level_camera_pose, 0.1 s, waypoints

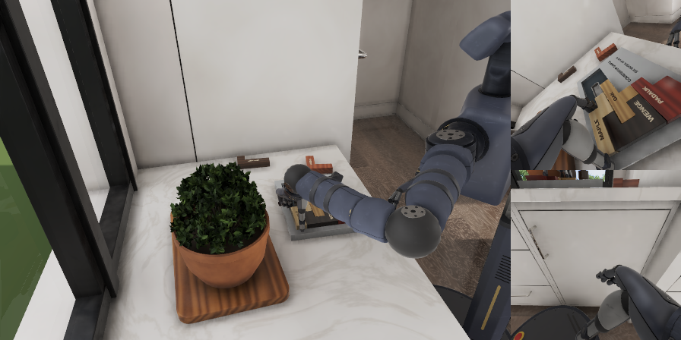R 515 938 1144, -7 81 -58, -99 1 14, 96, tips 15 -12 123, 21 106 124, 4 106 125, -13 107 122, -28 104 102. L 79 721 888, 2 100 -1, 13 -1 -99, 96, tips 15 10 124, 24 -103 125, 6 -104 125, -10 -42 57, -22 -41 52. Base. Camera 1649, -3 53 85, 100 6 0
R629734536493581442401501514096t500500500i500500500m500500500r500500500l500500500 L520680472502600499513499401096t500500500i500500500m500500500r500500500l500500500 B500500500

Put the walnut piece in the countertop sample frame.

R629734536492581441401501514096 L520680472502600499513499401095t500502500m500499500r500502507l500502506
